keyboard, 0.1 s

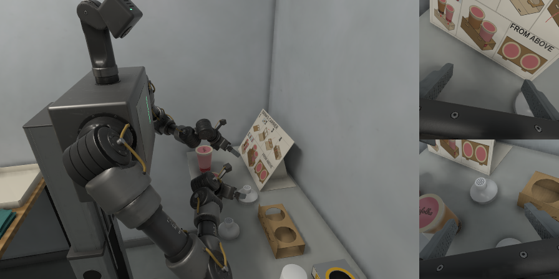R 57 693 845, 46 64 61, 80 0 -61, 107. L 77 680 1149, 59 74 34, 50 0 -87, 110. Base. Camera 863, -2 47 88, 100 4 0

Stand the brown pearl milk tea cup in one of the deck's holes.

B -19 0 3.0
